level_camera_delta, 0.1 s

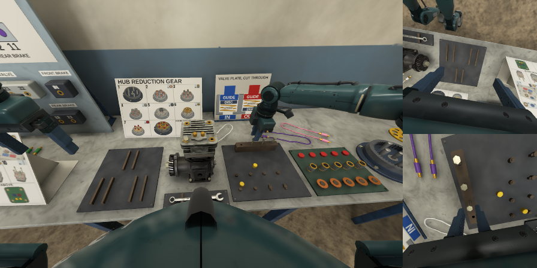R 239 434 411, 0 100 -1, 6 -1 -100, 24. L -357 243 190, 0 100 0, -100 0 0, 110. Base. Head 0 46. Camera 1322, 0 72 70, 100 0 0

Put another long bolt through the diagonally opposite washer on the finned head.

R499510500501499500500 L500500500 B500500500 E499499
